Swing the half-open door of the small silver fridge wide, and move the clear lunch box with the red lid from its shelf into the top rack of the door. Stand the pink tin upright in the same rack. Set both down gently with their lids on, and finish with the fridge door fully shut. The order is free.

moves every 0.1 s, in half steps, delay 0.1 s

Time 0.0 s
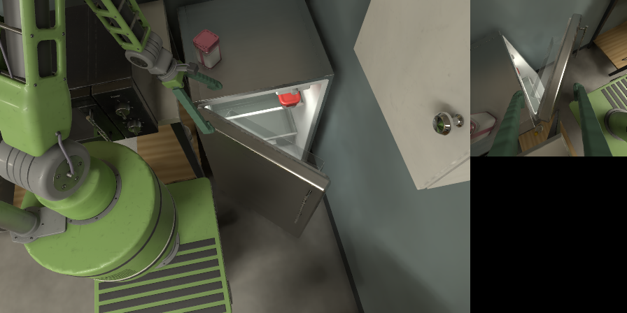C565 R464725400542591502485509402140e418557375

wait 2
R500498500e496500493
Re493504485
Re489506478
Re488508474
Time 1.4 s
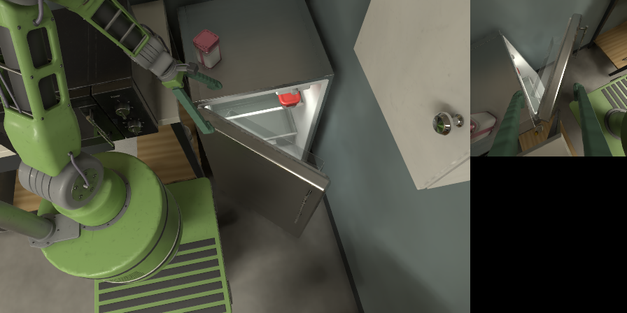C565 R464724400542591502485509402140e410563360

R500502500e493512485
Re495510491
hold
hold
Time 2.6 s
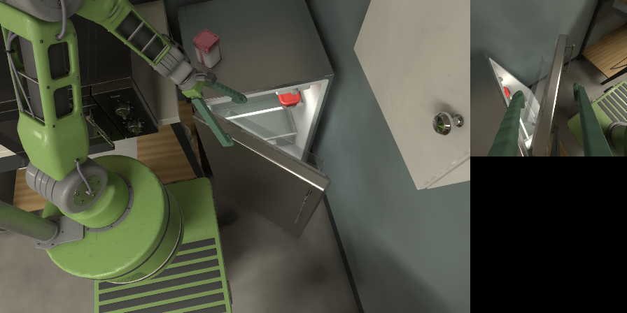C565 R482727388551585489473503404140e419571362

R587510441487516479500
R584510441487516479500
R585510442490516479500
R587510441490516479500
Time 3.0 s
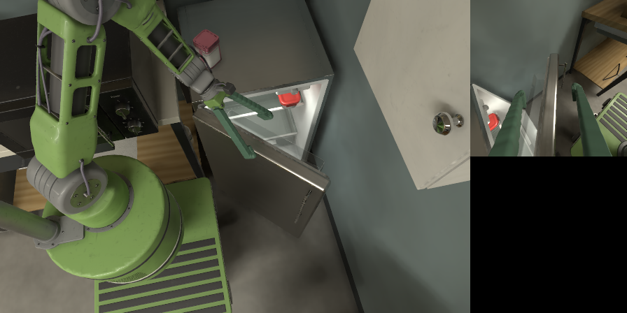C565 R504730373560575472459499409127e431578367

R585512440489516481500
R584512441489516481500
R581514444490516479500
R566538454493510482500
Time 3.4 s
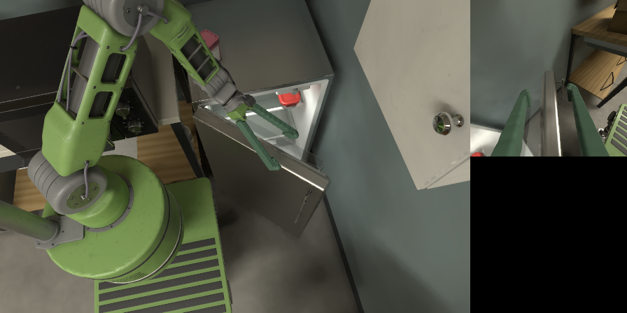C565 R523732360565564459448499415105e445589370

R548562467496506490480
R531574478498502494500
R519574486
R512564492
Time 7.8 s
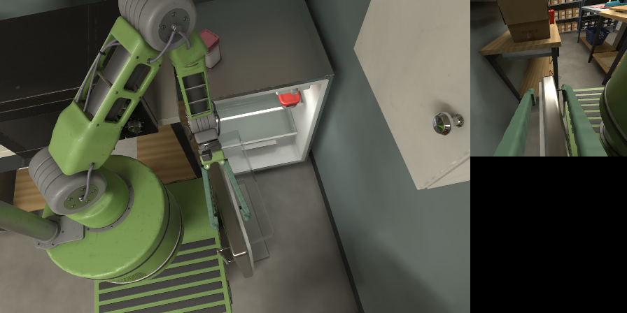C565 R476743309522558421403501474077e455599371

R494474566500534497536
R493488572502538499500
R493488572502538499500
R492488570502538499500
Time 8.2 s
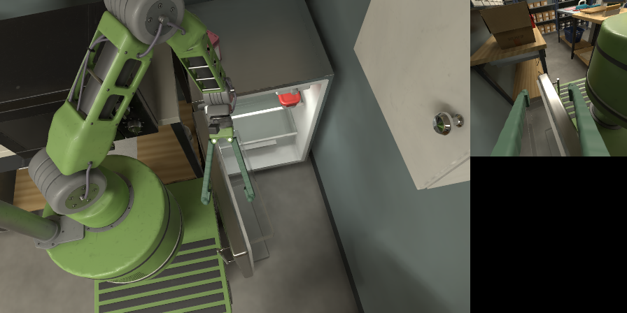C565 R475734325501559419400503501117e450594371

R493488572502536499500
R495486571502536499500
R493484569503538500500
R493486569503538500500
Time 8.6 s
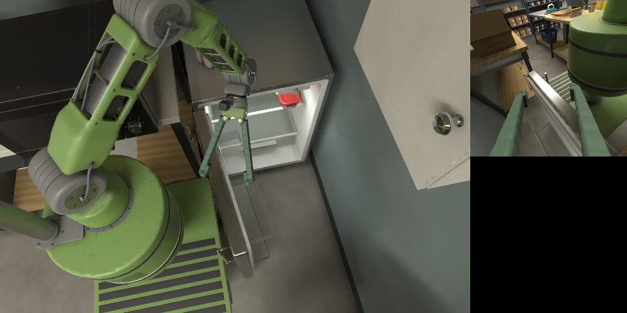C565 R473731342479560423404504529122e453598373

R495486571503538500500
R495486573504536499500
R493486572502536499500
R495484573502538499500
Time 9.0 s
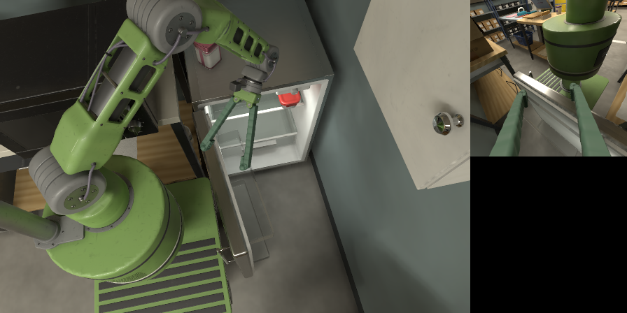C565 R472728356461562432414503551122e457602373

R496486575503538500500
R495486573503538500500
R495486573503538500500
R496486575503538500500
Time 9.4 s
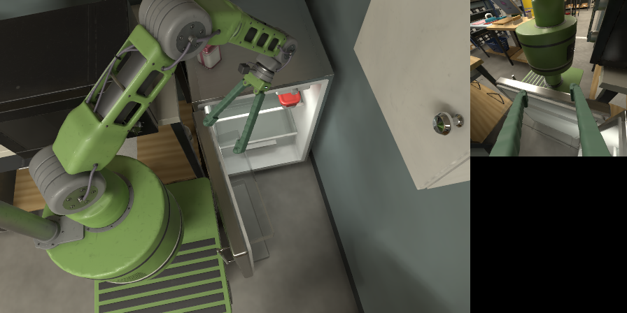C565 R470725372444563446432503573122e461607373

R496484575504538502500
R496486575504538502500
R497486576503538500500
R497484576501538502500
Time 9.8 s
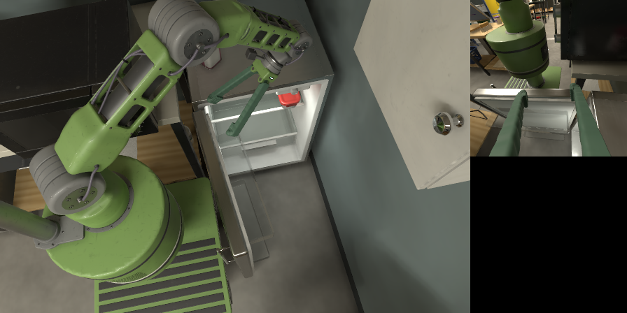C565 R469721392430564468459501591122e464611372

R497486576503538503500
R497486576504538502500
R498486578504538502500
R497486579503538503500
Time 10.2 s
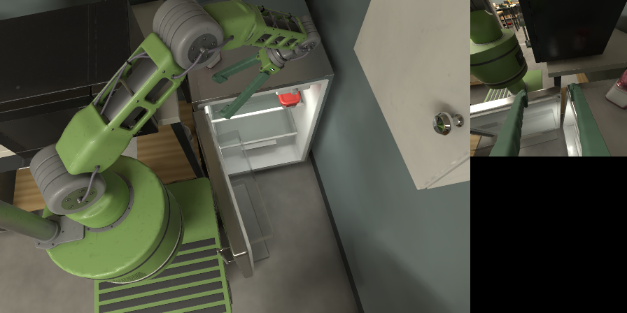C565 R469718407424563487482500598122e466612371

R498486581503538503500
R498484581503538503500
R498486581503538503500
R498488581503538503500
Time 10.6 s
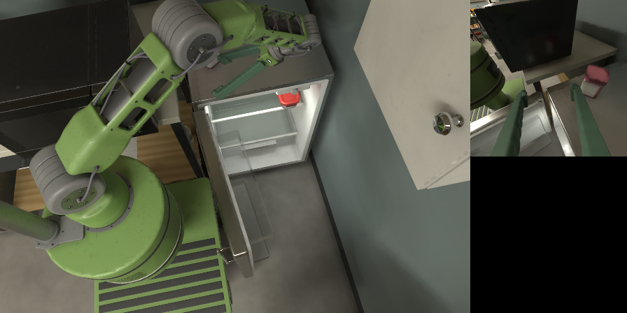C565 R468714427422562512514498599122e466612370

R497488582503538503500
R497488582501538502500
R495490583501538502500
R494492585501538504500
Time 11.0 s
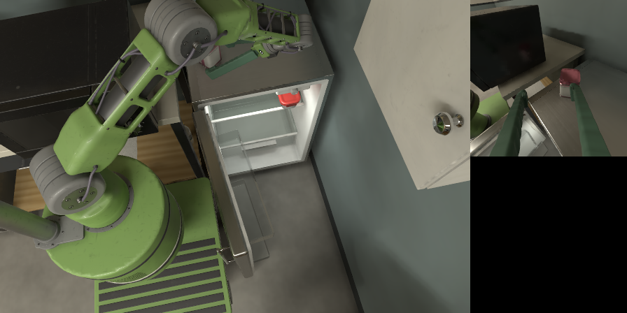C565 R467711445428560534541499591122e463608370

R494494582501536504500
R493498569501530502500
R495498552501524502500
R495498528501514502500
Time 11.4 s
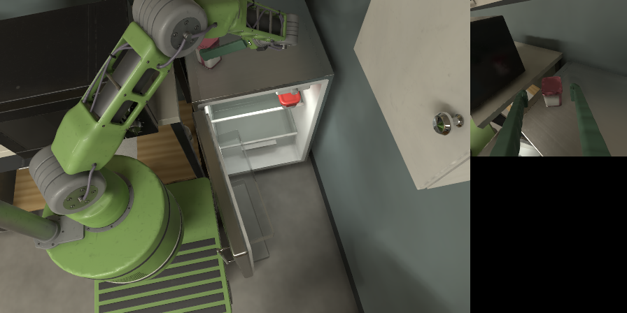C565 R466710462436558551562500578122e459604372

R499500508
hold
hold
R477520517
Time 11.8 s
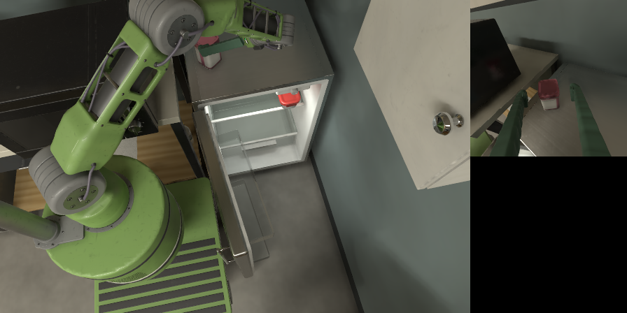C565 R465710464438558553565500576122e458603372

R455538534500498500486
R446546541
R452544539500500497478
R458538534
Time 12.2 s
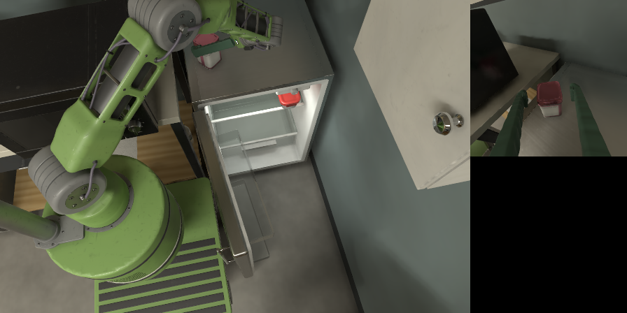C565 R456718471437558552564500577122e456606377

R465532530500500500500
R482518516
R495504504
hold
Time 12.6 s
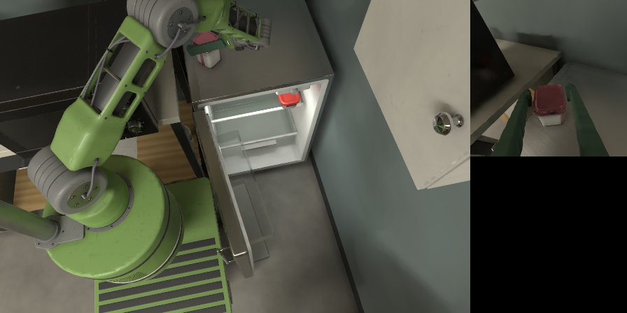C565 R450724476438558552564500577100e453609382

R500500500500500500461
hold
hold
hold
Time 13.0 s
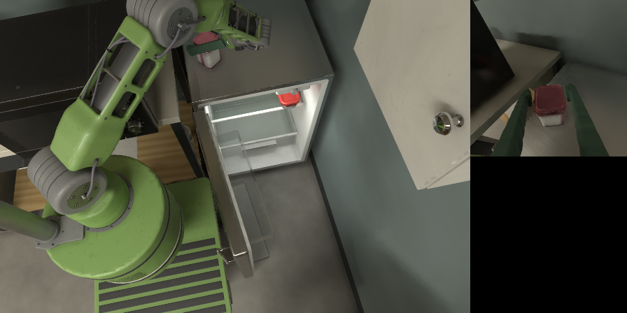C565 R450724476438558552564500577100e453609382

hold
hold
hold
hold
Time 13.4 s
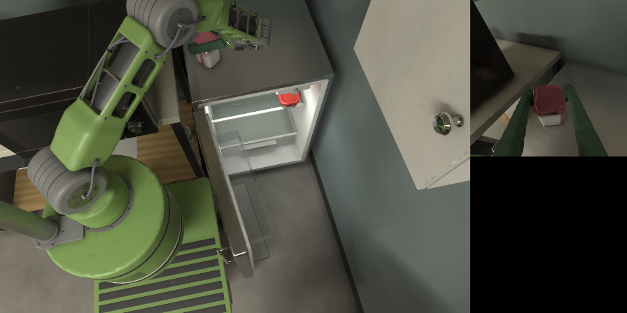C565 R450724476438558552564500577089e453609382

hold
hold
R503476485500496500500
R508454464500492500500
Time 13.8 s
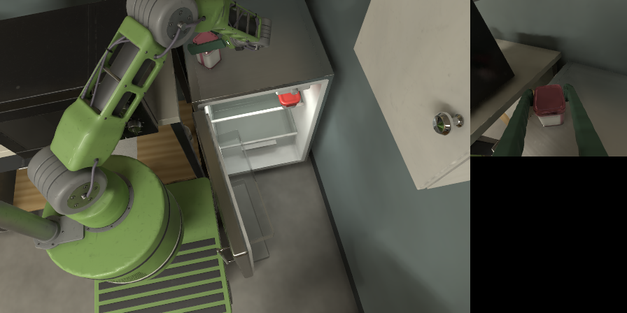C565 R450723476437558552564500577088e453609382

R518456435500484500500
R524474411500476500500
R527484400500472500500
R526488396500470500500
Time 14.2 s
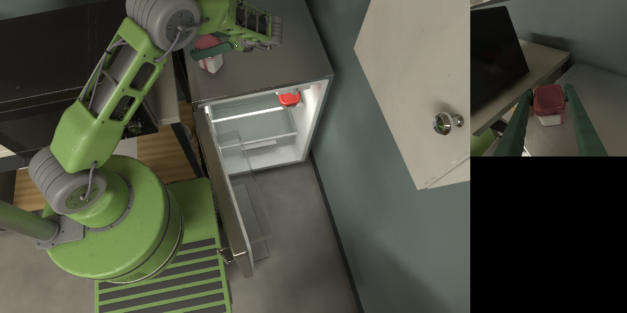C565 R454716463433558545556499583088e455604376

R525492397498470501500
R526496398498470501500
R526500396498470501500
R527506397500470500500
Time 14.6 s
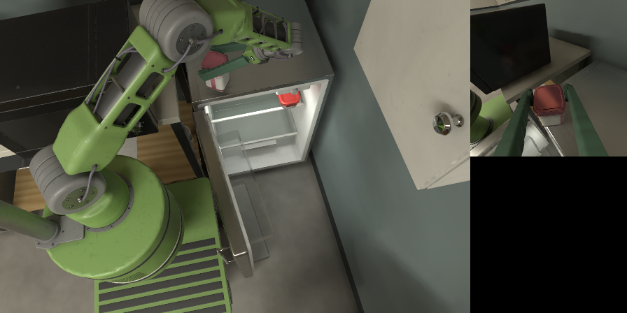C565 R460714437423558528534500594088e462606370

R526518398500468500500
R524532403499466498500
R522550412499466498500
R520566422499466498500
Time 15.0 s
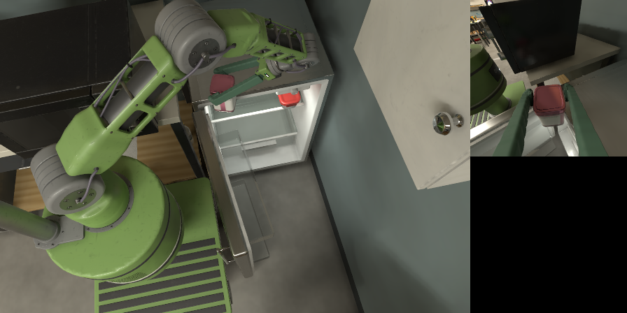C565 R466719415419558510511499599088e468611367

R515580432499468498500
R507586438499468498500
R500588442500470500500
R497584447500472500500
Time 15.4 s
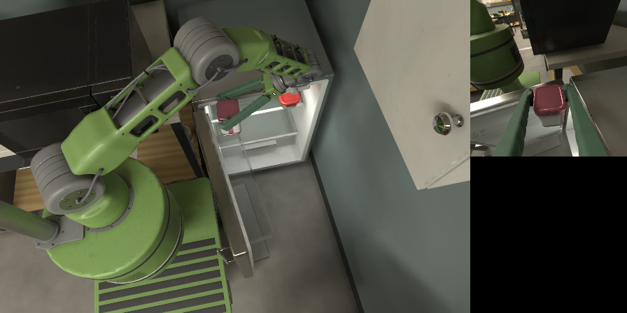C565 R468734402419558492490500600088e473624369

R495570454499478498500
R493552467500484497500
R496528483502490499500
hold
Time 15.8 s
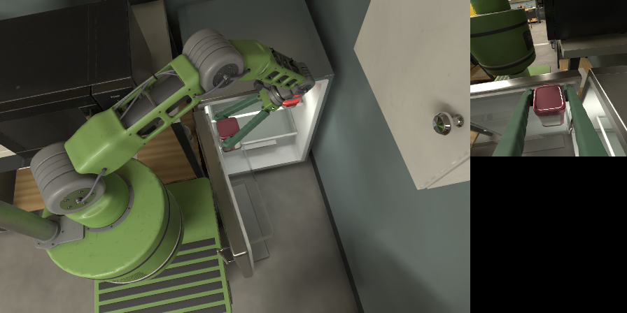C565 R467751392421558478473500596088e475635372

hold
hold
hold
R501526502499500498500
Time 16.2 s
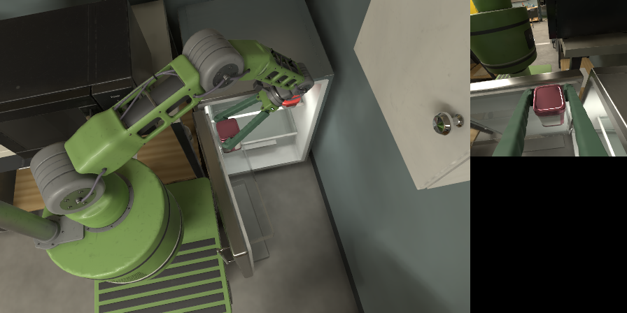C565 R467751391422558477472499596088e475635373

R501552502
R501566502
R502568499
R499562498
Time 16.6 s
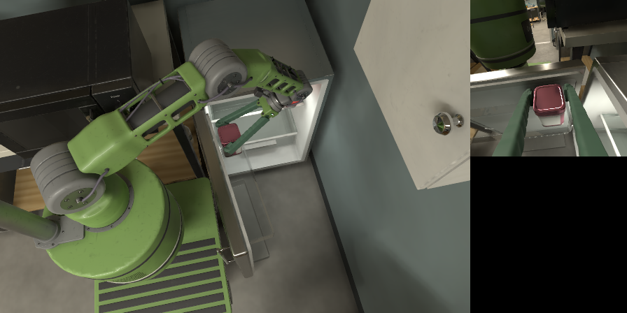C565 R468763392422557476471500596088e476644374

R500552500
R501536502
R500522500500500497514
R500510500
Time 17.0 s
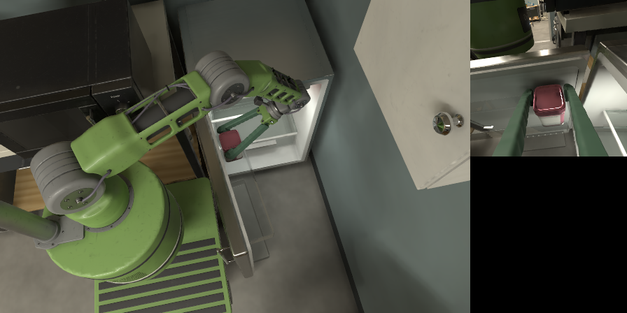C565 R467773392422558477472500596088e477654375

R500502500
hold
hold
hold
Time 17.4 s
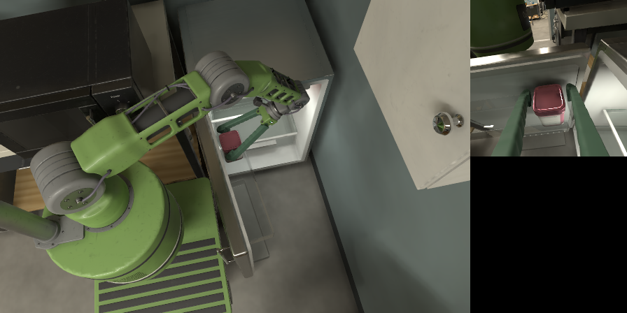C565 R467774392422558477472500596102e477654375

hold
hold
R511468504
R524436506500502500500
R538432510500508500500
